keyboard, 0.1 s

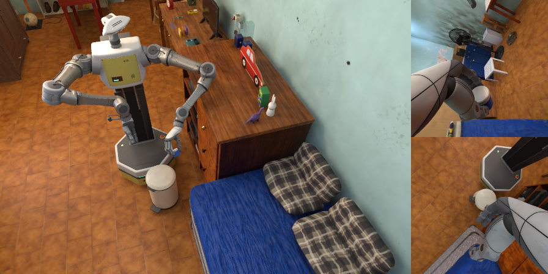R -439 1280 1066, 36 65 -67, -24 76 60, 59, tips 12 13 134, 25 88 136, 6 89 135, -11 89 131. L -184 1313 1019, 25 81 -53, 78 17 61, 38, tips 14 -21 134, 25 -76 135, 6 -76 135, -11 -70 131. Camera 2315, 0 76 65, 100 0 0

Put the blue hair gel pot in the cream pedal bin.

R> a5 f19 w4 k2 q3 j1 L> a13 f18 i3 e2 l2 x14 thumb -1 0 0
